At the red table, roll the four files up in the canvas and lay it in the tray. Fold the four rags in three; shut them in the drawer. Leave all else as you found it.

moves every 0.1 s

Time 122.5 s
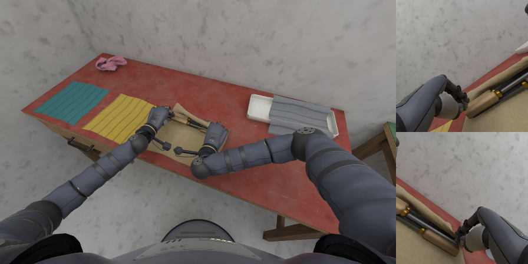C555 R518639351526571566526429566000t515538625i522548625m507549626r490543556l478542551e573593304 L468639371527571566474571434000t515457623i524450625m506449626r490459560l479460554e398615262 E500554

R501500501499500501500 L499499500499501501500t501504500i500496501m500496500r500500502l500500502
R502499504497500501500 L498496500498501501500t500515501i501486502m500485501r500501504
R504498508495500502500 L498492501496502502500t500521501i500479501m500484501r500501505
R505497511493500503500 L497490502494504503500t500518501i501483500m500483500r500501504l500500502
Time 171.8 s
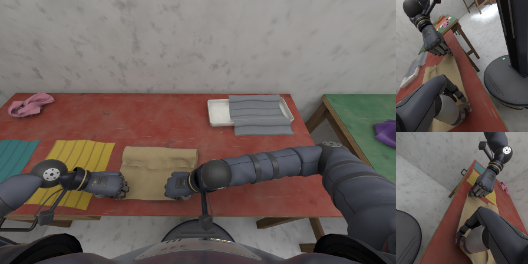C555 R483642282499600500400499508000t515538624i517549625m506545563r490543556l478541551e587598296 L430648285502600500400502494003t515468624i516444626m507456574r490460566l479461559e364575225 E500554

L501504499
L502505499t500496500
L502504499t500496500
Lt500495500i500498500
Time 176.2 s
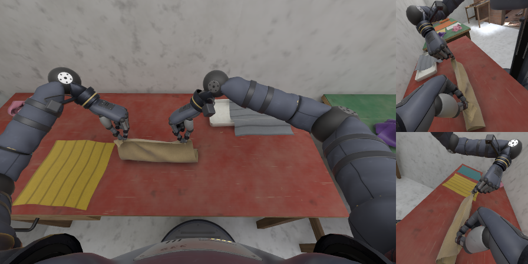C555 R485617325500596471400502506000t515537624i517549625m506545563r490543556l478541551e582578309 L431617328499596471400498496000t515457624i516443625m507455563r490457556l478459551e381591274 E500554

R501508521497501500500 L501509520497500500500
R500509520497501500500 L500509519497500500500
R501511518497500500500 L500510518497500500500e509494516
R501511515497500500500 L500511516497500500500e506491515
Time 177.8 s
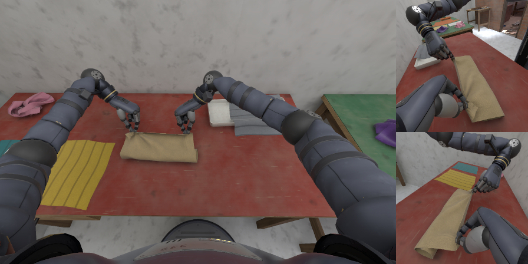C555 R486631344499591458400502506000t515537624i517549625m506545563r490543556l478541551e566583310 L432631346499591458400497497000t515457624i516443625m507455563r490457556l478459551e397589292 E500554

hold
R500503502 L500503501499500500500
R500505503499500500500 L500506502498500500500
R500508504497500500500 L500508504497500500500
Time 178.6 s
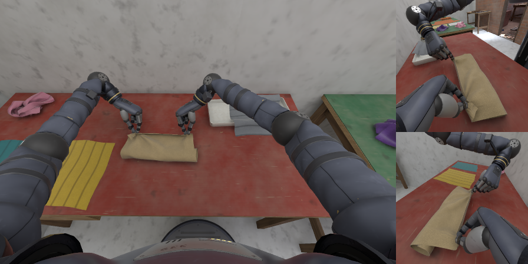C555 R486637347499588452400502506000t515537624i517549625m506545563r490543556l478541551e560584311 L432637349499588452400497497000t515457624i516443625m507455563r490457556l478459551e403589297 E500554

R500511503498500500500 L500511504498500500500
R500511503498500500500 L500511503
R501511502 L500511502499500500500
R500511502499500500500 L500510502499500500500
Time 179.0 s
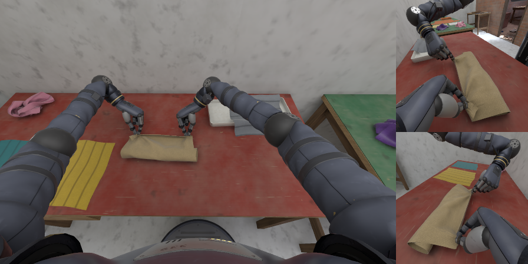C555 R486641348499587450400503506000t515537624i517549625m506545563r490543556l478541551e555585310 L432641350500586450400498497000t515457624i516443625m507455563r490457556l478459551e407588300 E500554

R500510501499500500500 L500509501498500501500
R500506501499500500500 L500507500
R500503501
hold
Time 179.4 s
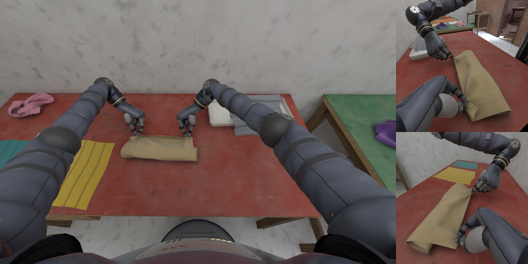C555 R486643348499586449400502506000t515537624i517549625m506545563r490543556l478541551e552585310 L432643350499586448400497497000t515457624i516443625m507455563r490457556l478459551e410588301 E500554

hold
hold
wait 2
R502501500t505534483i507468480 L499501501t505467481i507533482l500500501
R503501501501500500500t503519492i503485492m500499504r500498502l500499501 L497501502501500499500t503484492i504518492m500500502r500501502
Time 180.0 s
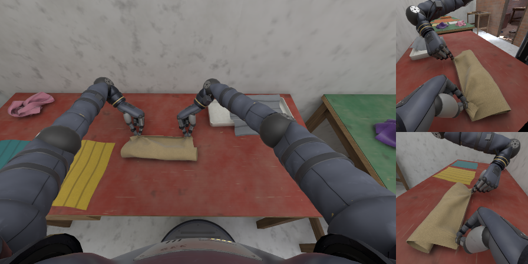C555 R487643348499586449400503506000t514537624i517548625m506545563r490543556l478541551e552585310 L431643350499586448400497497000t515457624i516443625m507455563r490457556l478459551e410588302 E500554

R503501502t501495499i499512500m500499509r500498506l501498505 L497501502t501510499i500495499m499501507r500502506l501501504
R503501502501500500500t501482500i498525502m500500508l501498508 L497501502501500500500t500524500i498483500l501502505
R503501502t501479500i498527500m500500506r500499505 L497501502502500501500t499526500i496481500m500500506r500501504
R503501501501500500500t500484501i499518500 L497501502t499518501i497486501m500500502r500500502
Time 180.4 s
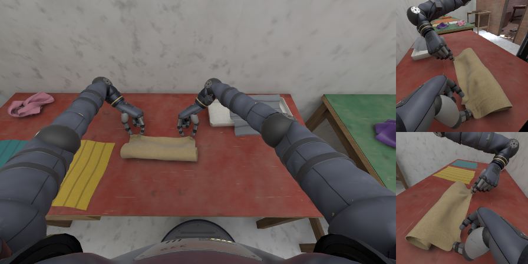C555 R488643349499587450400502506023t515521624i515573626m507544572r490540563l479539558e553585310 L430644351499587450400497497023t515479624i516427625m506456571r490459562l479461556e410587302 E500554

R503501501502500500500t500495500i500506499m500500502r500500502l500500502 L497501501501500500500t500506500i499496500m500500502r500500502l500500502
R503502502i500499500m500500502r500500502 L498501502t500500501m500501503r500500502
R503502502501500500500i500499500r500500502 L498501502501500500500t500499500r500500502l500500502
R502501501501500500500r500500502 L498501502t500499500m500500502r500500502l500500502
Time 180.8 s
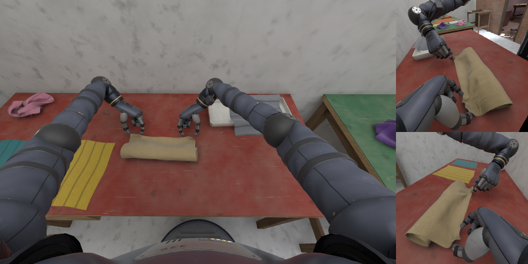C555 R489644350499588452400502506025t515519624i515575625m507544574r490540565l479539560e554586310 L429644352499587452400497496026t515481625i515425625m506457574r490459564l478461558e410586302 E500554

R503501501501500500500 L497501501501500500500m500500501
R503501501501500500500 L497501501502500500500r500501501
Lr500501501
hold
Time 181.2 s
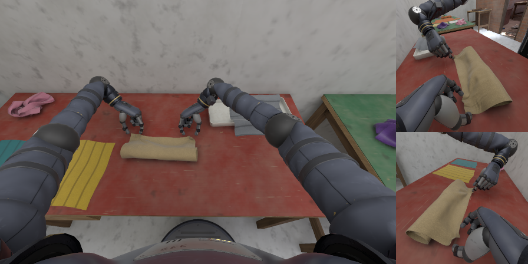C555 R490644351499588453400502506026t515519624i515575625m507544574r490540566l479539560e556586310 L428644353499588453400497496025t515481624i515425625m506457574r490460566l478461559e410586302 E500554

hold
hold
R500499501502500500500 L500499501501500500500
R500497502503500500500e507495502 L500497502503500500500
R501495504505500500500 L500495503505500500500
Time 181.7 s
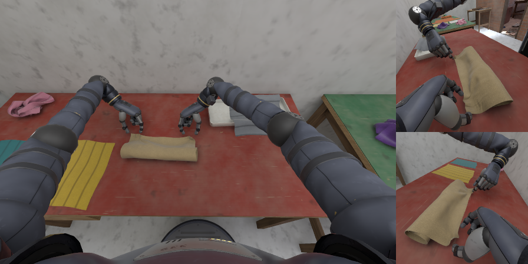C555 R490643351499590456400502506026t515519624i515575625m507544574r490540566l479539560e557585310 L428643353499590456400498496025t515481624i515425625m506457574r490460566l478461559e408586301 E500554

R501493505507500500500 L499494504507500500500
R502490503509502499500 L499491503509498500500
R504488502511505499500 L500488502511496500500
R506485498511508499500 L502484500511492501500
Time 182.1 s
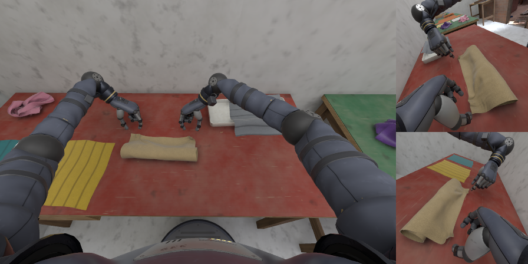C555 R491638353499595469401502511026t515519624i515575625m507544574r490540566l479539560e566583310 L428638355500595469400498492025t515481624i515425625m506457574r490460566l478461559e401589295 E500554

R507483495511510498500 L504483497510490502500
R509483492510511498500 L504483495510488502500e472502474
R509483491509512498500 L504483495510487502500
R509484491508513498500 L504484495509487501500
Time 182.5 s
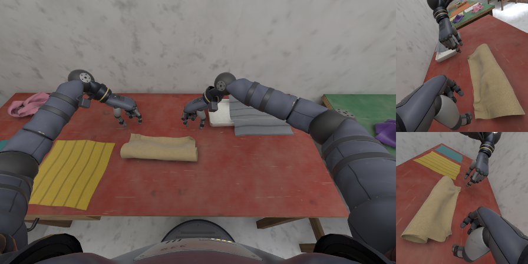C555 R495630351498599485404503529026t515519624i515575625m507544574r490540566l479539560e582579308 L430630354501599484404497473025t515481624i515425625m506457574r490460566l478461559e389590284 E500554

R508484491508513498500 L505485495508488501500
R508486491507511498500 L505486495507489502500
R507487492506510499500 L504487495507490502500
R506490494505509499500 L503490496506491501500
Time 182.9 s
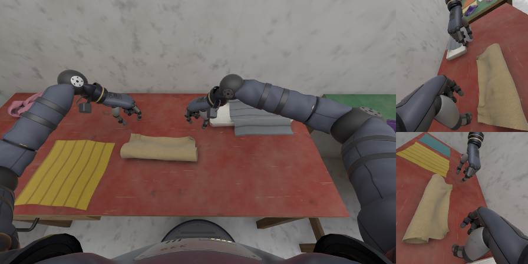C555 R498624348499600496411501545026t515519624i515575625m507544574r490540566l479539560e592575305 L431624352500600495410498457025t515481624i515425625m506457574r490460566l478461559e382590276 E500554

R504493495504507499500e509492498 L502492497504493500500
R503495496503505499500 L502495498503495500500
R502496498503503499500 L501498499502497501500
L501499499
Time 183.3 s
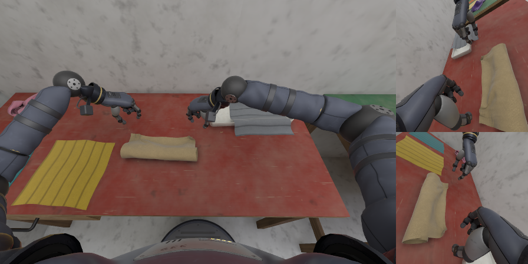C555 R500621346500600501414500551026t515519624i515575625m507544574r490540566l479539560e595572304 L432622352500600500413500451025t515481624i515425625m506457574r490460566l478461559e379589272 E500554

hold
hold
hold
B500500496
B500500485
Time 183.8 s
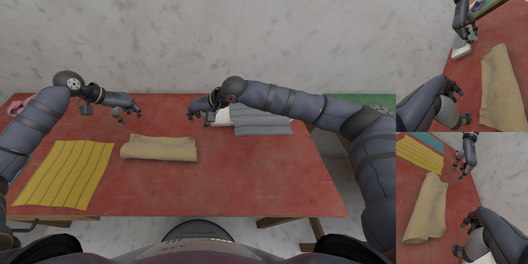C555 R500621346500600500414500551026t515519624i515575625m507544574r490540566l479539560e595572305 L432621352500600499413500451025t515481624i515425625m506457574r490460566l478461559e379589272 E500554

B500500469
R502501500 L502501501 B500500454
R503501500 L503501501 B500500443
R503501500500501500500 B500500435
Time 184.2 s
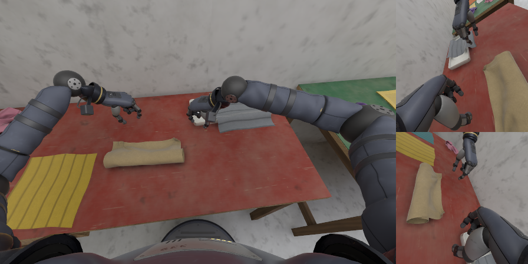C555 R500621346500600500414500551026t515519624i515575625m507544574r490540566l479539560e593572307 L432622352500600499413500451025t515481624i515425625m506457574r490460566l478461559e378589269 E500554

L501500500 B500500430
B500500430
B500500435
B500500443
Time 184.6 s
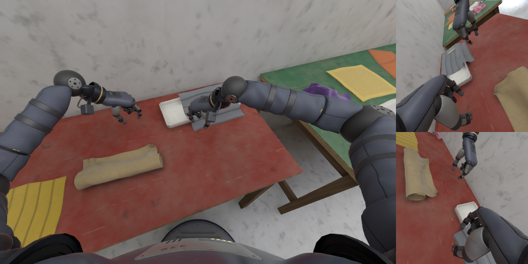C555 R500621346500600500414500551026t515519624i515575625m507544574r490540566l479539560e593572306 L433621352500600499413499451025t515481624i515425625m506457574r490460566l478461559e378589270 E500554

B500500454
L499501499 B500500468
R498501499 B500500484
R497501499 L497501499
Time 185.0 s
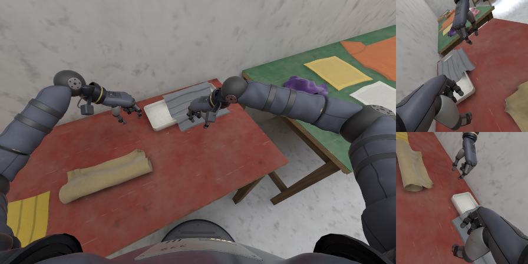C555 R500621346500600500414500551026t515519624i515575625m507544574r490540566l479539560e595572304 L432621352500600499413499451025t515481624i515425625m506457574r490460566l478461559e379589272 E500554

R498501500500499500500
hold
L501501500
hold
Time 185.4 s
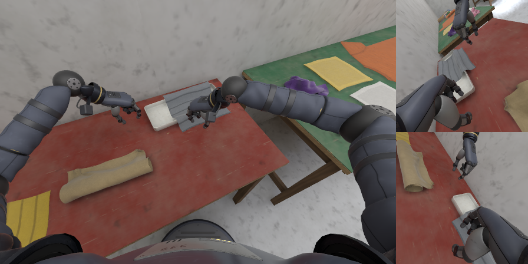C555 R500621346500600500414500551026t515519624i515575625m507544574r490540566l479539560e595573304 L432621352500600499413500451025t515481624i515425625m506457574r490460566l478461559e379589272 E500554

hold
hold
R502502503500501500500t500505500i500496500 L503502501500499500500t500495500i500505500
R506503506500502500500t500512500i500489500 L508503501t500488500i500512500
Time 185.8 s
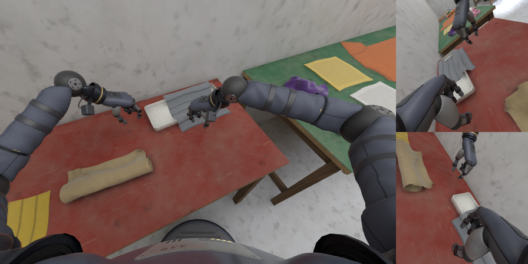C555 R500622347500600500414500552022t515521624i515573625m507544574r490540566l479539560e595573304 L433622352500600499413500451022t515479624i515428625m506457574r490460566l478461559e380589272 E500554

R510504511500504500500i500489500 L514504502500498500500
R514505515500505500500t500511500i500489500 L518505503500496500500t500489500i501512500
R518507519500507500500t500501500i500497500 L524506505500495500500t500497499i501504499
R521508524500509500500t501513496i502487496m500500498r500500498l500500498 L529507506500494500500t501486495i502515495m500500498r500500498l501500499
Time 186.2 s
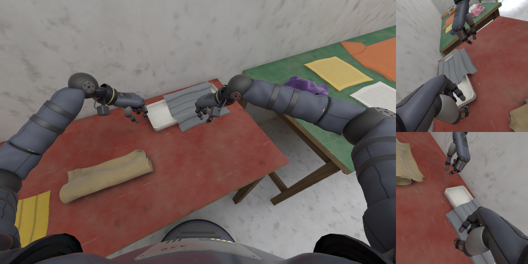C555 R507624355500600500419500559006t515532624i515562625m507544574r490540566l479539560e597573303 L442624354500600499416500445004t516467624i516440625m506457574r490460566l478461559e383591275 E500554

R524509528500510500500t500503500i501496500m499500500r500500501l501500500 L533509506500493500500t499497500i500503500m499500500r500500501l501500501
R527509530500510500500i500498501r500500501l500500501 L536510507501493500500t499500501i499500501m500500501r500500501
R528510531500511500500t499498502m500500501r500500501l500500501 L538510507501492500500t499503503i499496503m500500501r500500501l500500501
R528511531500511500500t500509497i501491497m500500499r500500499l500500499 L538510507501492500500t501493498i501507498m500500499r500500499l500500499
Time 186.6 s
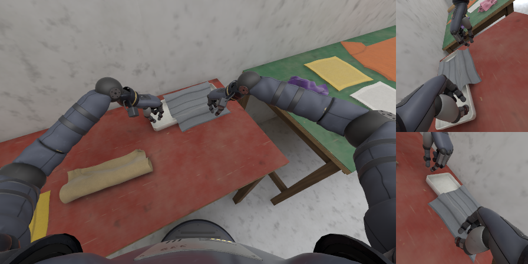C555 R519628368500600500430500571000t515536624i516558625m506544574r490540566l479539560e598574302 L458628357500600500423500436000t515464624i516442626m506457574r490460567l479461560e391596281 E500554

R528511531501511500500t500501500i500499500m501500500r499500500l500500499 L538510507500492500500t503480492i504521491m500500497r500500497l500500497
R527509531501511500500r499500500e498499502 L538510507500492500500t500501500i500499500m500500501r500500499l500501500
R526509530500511500500m500500501r500500501l500500501e496499503 L536510506500493500500i499494502m500500501r500500501l500500501
R524509527500510500500e495500503 L532509506501494500500
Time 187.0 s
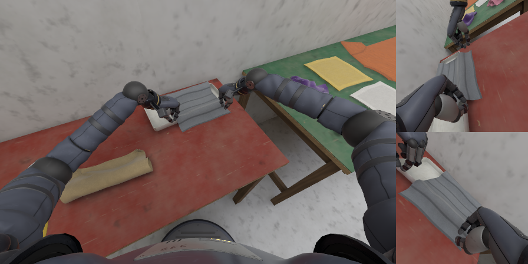C555 R530632381500600500443500582000t515537624i516556625m507544574r490540566l479539559e597574302 L474632360500600499431500428000t515462624i516444625m506457574r490460566l479461559e402601287 E500554

R519511521500508500500i500501500 L527510505501494500500
R515512517501506499500 L521512503500495500500
R510514512501504499500 L514515501500497500500i500499500
R506517507500503500500 L508517501
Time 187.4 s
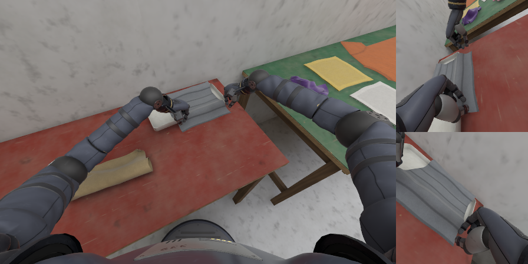C555 R536637388500600500449500586000t515537624i516557625m506544574r490540566l479539560e595576303 L482637361500600500435500424000t515464624i516443625m506457574r490460566l479461560e410605289 E500554

R502519503 L504519501
R501519500 L501519500
R500515500 L500516499
R500511500 L500511499
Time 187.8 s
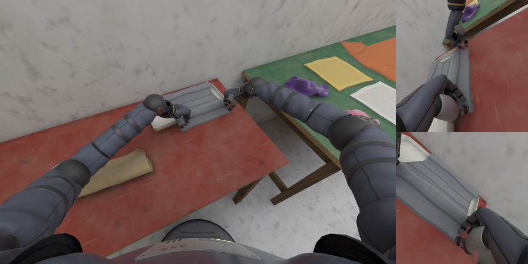C555 R537644389500600500450500587000t515537624i516557625m506544574r490540566l479539560e593580303 L483644361500600500435500424000t515464624i516443625m506457574r490460566l479461560e412607287 E500554

R500506499 L500506499
hold
R500501500 L500501500
L500501500
hold
R499503502501500500500 L500503501
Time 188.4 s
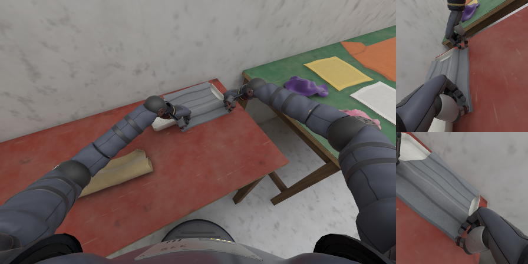C555 R537645388500600500450500587000t515537624i516557625m506544574r490540566l479539560e592580303 L483645361500600500435500424000t515464624i516443625m506457574r490460566l479461560e412607287 E500554

R499505504502500500500 L500506502501500499500
R499507505502500501500 L501507503502500499500
R499507504 L501506503502499499500
L501504502
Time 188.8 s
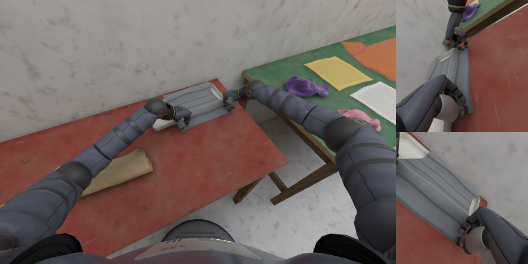C555 R536648390499600502450498587000t515537624i516557625m506544574r490540566l479539560e591582303 L484647362501600502436502424000t515464624i516443625m506457574r490460566l479461560e412608286 E500554

R499502501
hold
hold
hold
L500501499
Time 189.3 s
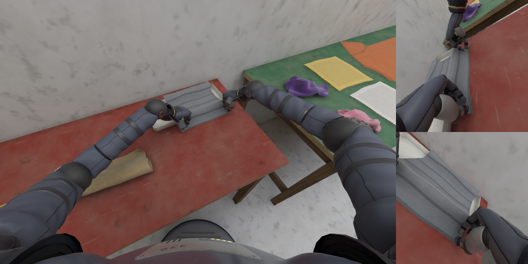C555 R536648391499600502450498587000t515537624i516557625m506544574r490540566l479539560e590582303 L484648363502600502436503423000t515464624i516443625m506457574r490460566l479461560e412609286 E500554

L500503499
R500502499 L500504500
L500504500
R500502500 L500504500
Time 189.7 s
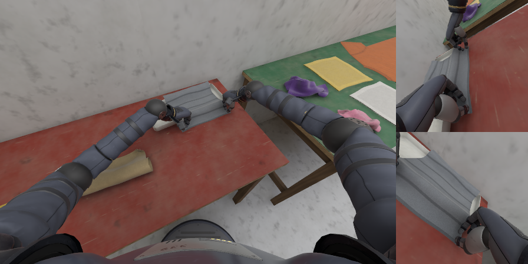C555 R536648391499600502450498587000t515537624i516557625m506544574r490540566l479539560e590582303 L484648363502600502436503423000t515464624i516443625m506457574r490460566l479461560e413609286 E500554

R500502501
R500503500
hold
hold
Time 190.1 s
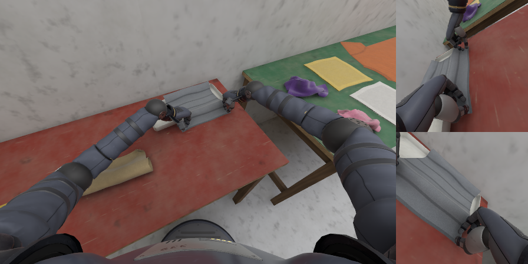C555 R536648391499600502450498587000t515537624i516557625m506544574r490540566l479539560e590582304 L484648363502600502436503423000t515464624i516443625m506457574r490460566l479461560e413609286 E500554

hold
hold
R501502499t500499500 L500505498t500500501
R502502496t500498501 L502505495
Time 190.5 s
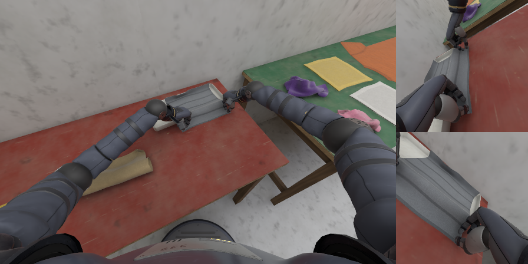C555 R536648390499600502450498587000t515537624i516557625m506544574r490540566l479539560e591582303 L484648363502600503436503423000t514463624i516443625m506457574r490460566l479461560e413609286 E500554

R504503492 L504504491
R506503488 L506505487i499500501
R508503486 L506505484t502502501
R508503485t500497501 L506505484t502503500
